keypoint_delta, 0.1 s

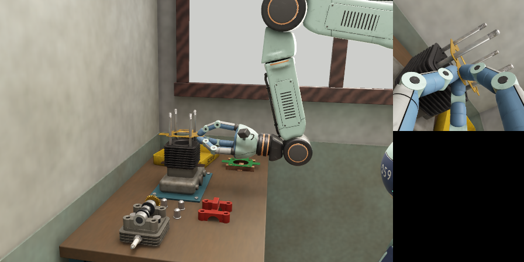R 18 256 939, -98 -6 20, 20 -49 85, 0, tips 0 -7 146, 8 5 146, -6 3 146. Base. Camera 411, 0 25 97, 100 -1 0

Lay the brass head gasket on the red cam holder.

R500484500500500500500500500t500512494i484491490m514492489 B500500500
